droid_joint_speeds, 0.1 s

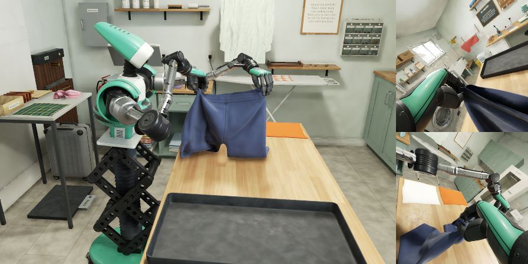R joints 83 49 -37 131 87 -85 30, 367 -63 494, 15 16 -98, 66 72 22, 1, tips 16 45 121, 22 61 125, 4 60 126, -12 54 122, -27 56 109. L joints 91 8 -49 51 86 -59 -26, 669 -66 491, 24 -39 -89, -45 77 -45, 0, tips 17 -45 122, 22 -57 127, 4 -53 126, -13 -47 122, -28 -49 109. Torso joints 286. Base. Camera 489 -1561 879, -8 93 -37, 100 8 0

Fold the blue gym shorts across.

[-0.31, 0.40, 0.07, 0.10, 0.12, 0.14, -0.30, 1.00, 0.000, 0.000, 0.000, 0.000, 0.000, 0.000, 0.000, 0.000, 0.000, 0.000, 0.000, 0.000, 0.000, 0.000, 0.000, -0.11, -0.18, -0.08, -0.12, -0.07, 0.19, -0.03, 1.00, 0.000, 0.000, 0.000, 0.000, 0.000, 0.000, 0.000, 0.000, 0.000, 0.000, 0.000, 0.000, 0.000, 0.000, 0.000, 0.015, 0.000, 0.000, 0.00]
